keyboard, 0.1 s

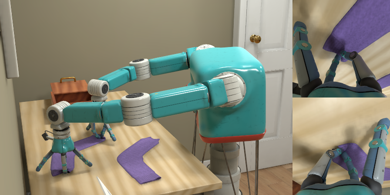R -211 666 1605, -1 100 -1, -72 -1 -69, 0, tips 0 -4 124, 94 0 110, 0 9 123, -92 0 113. L -305 664 1298, 0 100 0, -18 0 98, 0, tips 0 4 123, 93 0 111, 0 -8 126, -90 0 114. Base. Camera 680, -1 30 96, 100 2 0

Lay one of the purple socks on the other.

R> a1 r8 q1 thumb 0 1 -2 index -2 0 2 middle 0 -1 -2 ring 2 0 1 L> a1 r10 w1 q1 index -2 0 1 ring 1 0 1
